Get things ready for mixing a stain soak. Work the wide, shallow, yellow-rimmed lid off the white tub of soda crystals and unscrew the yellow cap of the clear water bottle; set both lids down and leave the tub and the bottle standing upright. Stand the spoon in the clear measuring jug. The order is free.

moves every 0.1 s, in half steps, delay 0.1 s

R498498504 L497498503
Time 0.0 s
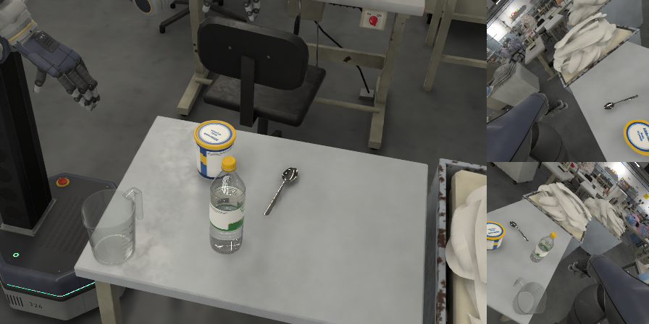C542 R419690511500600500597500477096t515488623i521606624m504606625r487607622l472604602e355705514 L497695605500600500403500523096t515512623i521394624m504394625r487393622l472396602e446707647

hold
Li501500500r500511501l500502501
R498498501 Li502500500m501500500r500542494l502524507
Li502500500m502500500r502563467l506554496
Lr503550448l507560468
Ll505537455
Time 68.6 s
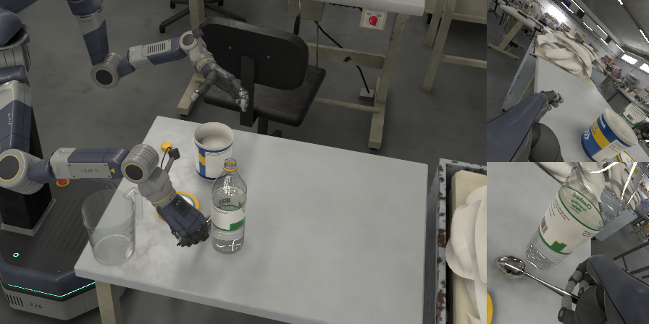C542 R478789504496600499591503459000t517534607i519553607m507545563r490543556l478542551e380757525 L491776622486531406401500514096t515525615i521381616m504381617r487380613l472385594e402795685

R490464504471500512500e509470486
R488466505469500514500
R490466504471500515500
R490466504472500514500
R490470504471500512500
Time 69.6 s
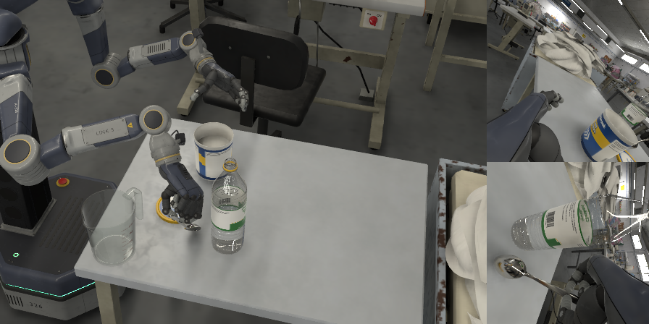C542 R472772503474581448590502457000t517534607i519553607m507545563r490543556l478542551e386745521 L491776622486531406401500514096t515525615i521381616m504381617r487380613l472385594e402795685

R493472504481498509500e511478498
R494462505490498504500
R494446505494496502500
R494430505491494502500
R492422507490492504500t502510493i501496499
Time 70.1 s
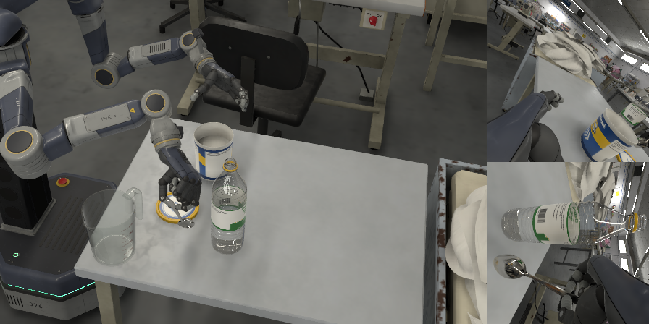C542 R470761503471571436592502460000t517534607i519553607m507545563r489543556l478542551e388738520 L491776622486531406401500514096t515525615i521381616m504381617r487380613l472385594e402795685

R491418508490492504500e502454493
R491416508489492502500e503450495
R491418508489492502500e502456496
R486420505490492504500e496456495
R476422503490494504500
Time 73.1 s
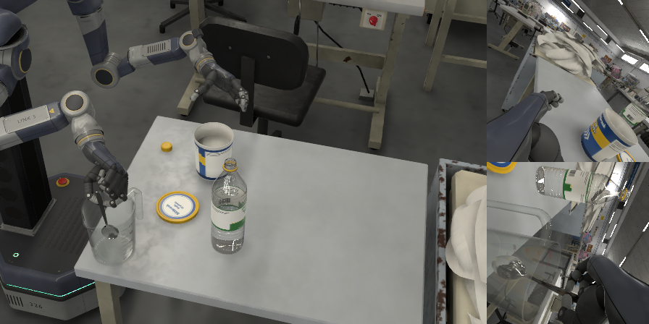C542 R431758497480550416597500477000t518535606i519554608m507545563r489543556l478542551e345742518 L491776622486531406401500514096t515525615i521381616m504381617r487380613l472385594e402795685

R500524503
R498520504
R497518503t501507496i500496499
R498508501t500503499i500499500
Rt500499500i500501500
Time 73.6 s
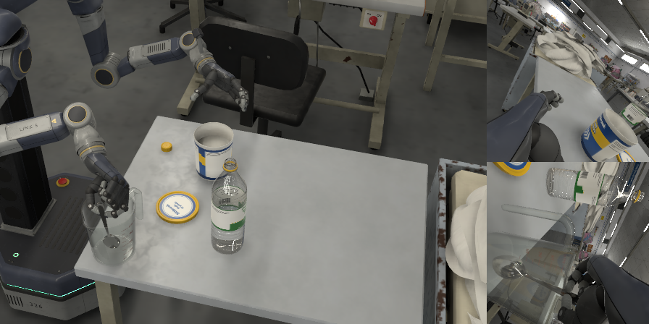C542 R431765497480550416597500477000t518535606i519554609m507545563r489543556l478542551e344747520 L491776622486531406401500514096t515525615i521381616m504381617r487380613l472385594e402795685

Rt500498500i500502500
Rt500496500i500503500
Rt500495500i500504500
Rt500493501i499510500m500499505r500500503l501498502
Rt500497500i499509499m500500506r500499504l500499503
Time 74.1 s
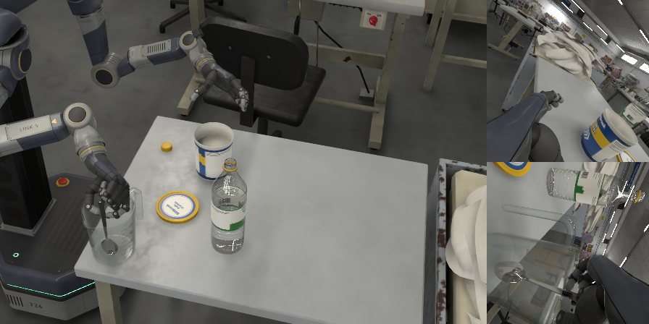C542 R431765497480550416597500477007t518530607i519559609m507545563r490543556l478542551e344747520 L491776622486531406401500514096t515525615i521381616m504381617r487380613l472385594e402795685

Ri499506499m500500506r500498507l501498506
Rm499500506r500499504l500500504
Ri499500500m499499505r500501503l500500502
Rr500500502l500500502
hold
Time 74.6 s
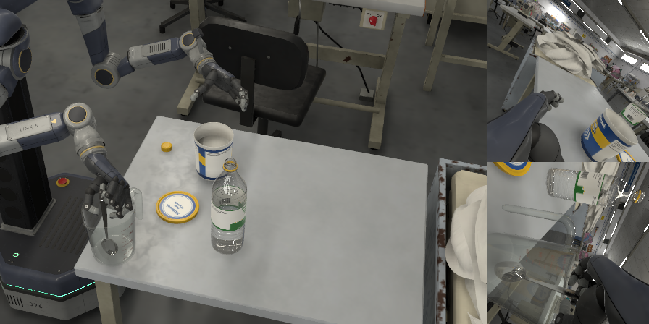C542 R431765497480550416597500477012t518527607i518566608m506543573r490542563l478540557e344747520 L491776622486531406401500514096t515525615i521381616m504381617r487380613l472385594e402795685

Rr500500502
Rr500500502l501500501
R498496501
R498482501r500499501
R497468503l500499501
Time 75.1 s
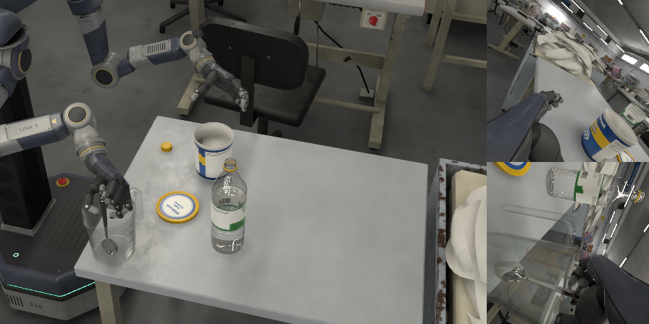C542 R431764497480550416597500477012t518527607i517566608m506543574r490541566l479540559e344747520 L491776622486531406401500514096t515525615i521381616m504381617r487380613l472385594e402795685

R498460504
R500458503
R500458503
R498456501e509472489
R497444500e508462488
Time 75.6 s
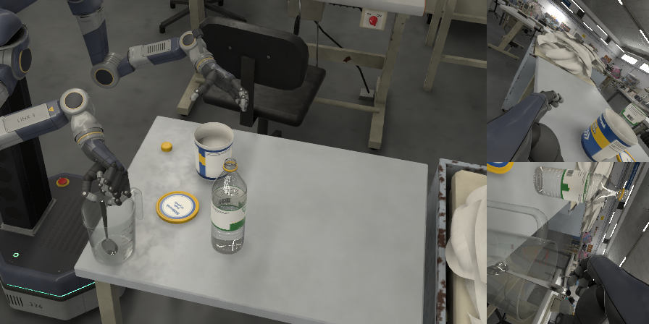C542 R431753497480550416597500477012t518527607i517566608m506543574r490540566l478539560e346742518 L491776622486531406401500514096t515525615i521381616m504381617r487380613l472385594e402795685

R497432500
R496426495
R496424490
R495426483
R493432480
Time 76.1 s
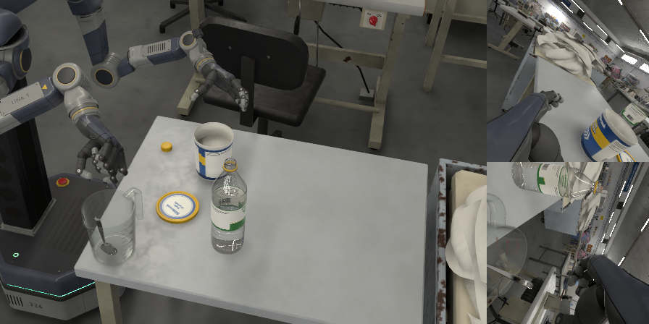C542 R431734495480550416597500477012t518527607i517566608m506543574r490540566l478539560e348732516 L491776622486531406401500514096t515525615i521381616m504381617r487380613l472385594e402795685

R494458487e495474497
R496484498e496488498
hold
hold
R498500501
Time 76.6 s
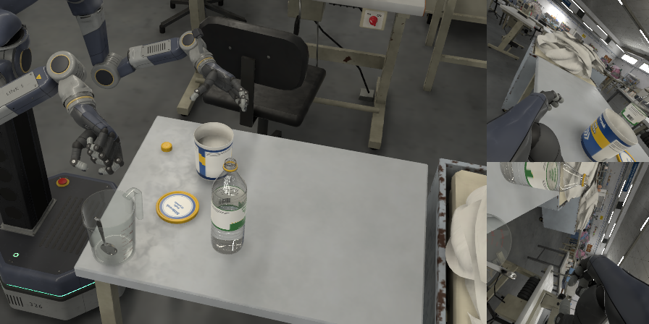C542 R430727493480550416597500477012t518527607i517566608m506543574r490540566l478539560e348727515 L491776622486531406401500514096t515525615i521381616m504381617r487380613l472385594e403795685

hold
hold
hold
hold
hold
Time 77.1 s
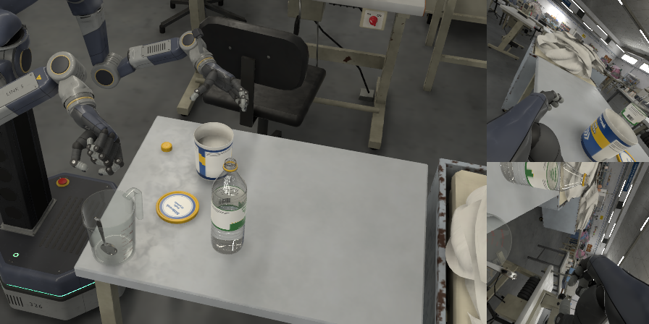C542 R430727492480550416597500477012t518527607i517566608m506543574r490540566l478539560e348727515 L491776622486531406401500514096t515525615i521381616m504381617r487380613l472385594e403795685

hold
hold
hold
hold
hold
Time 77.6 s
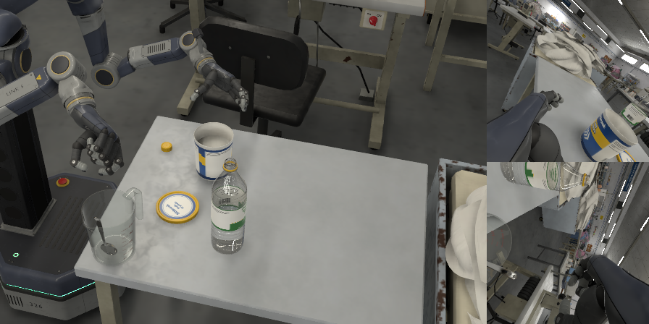C542 R430727492480550416597500477012t518527607i517566608m506543574r490540566l478539560e348727515 L491776622486531406401500514096t515525615i521381616m504381617r487380613l472385594e403795685

hold
hold
hold
hold
hold
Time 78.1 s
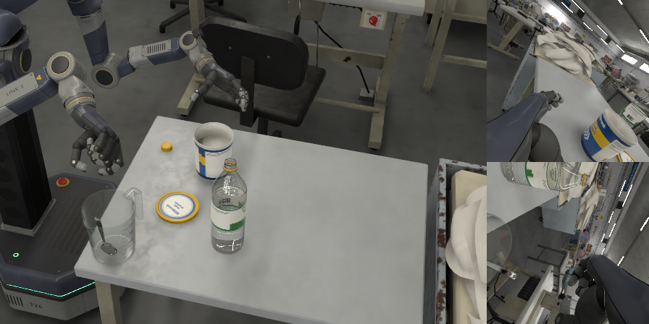C542 R430727492480550416597500477012t518527607i517566608m506543574r490540566l478539560e348727515 L491776622486531406401500514096t515525615i521381616m504381617r487380613l472385594e403795685

done
